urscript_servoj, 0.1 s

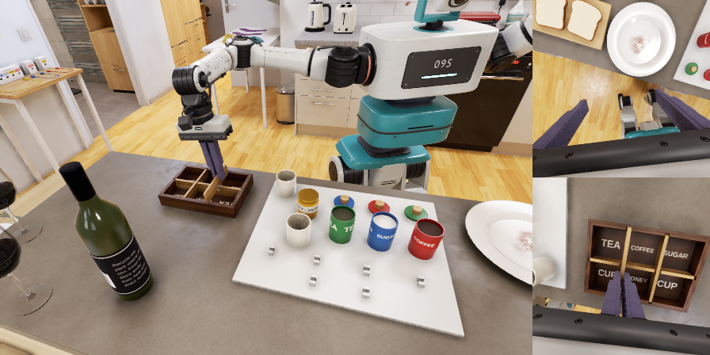R joints 78 118 -76 95 -77 92 3, 211 -624 979, 6 11 -99, -41 -90 -13, 5. L joints 142 26 -113 85 -45 98 -127, 420 132 1204, 0 0 -100, 0 -100 0, 128. Torso joints 362. Base. Camera 866 -566 1445, -79 9 -60, 14 99 -5
servoj([1.3619, 2.0599, -1.3267, 1.6650, -1.3424, 1.6080, 0.0567]) # right
rq_move(246) # right
servoj([2.4814, 0.4489, -1.9690, 1.4916, -0.7825, 1.7054, -2.2134]) # left
rq_move(0) # left
set_torso([0.362])
set_base([0.000, 0.000, 0.0000])

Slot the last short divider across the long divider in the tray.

servoj([1.3304, 2.0607, -1.3244, 1.7460, -1.4169, 1.5764, 0.1318]) # right
rq_move(255) # right
servoj([2.4812, 0.4466, -1.9685, 1.4891, -0.7819, 1.7061, -2.2134]) # left
set_base([0.000, 0.000, 0.0003])
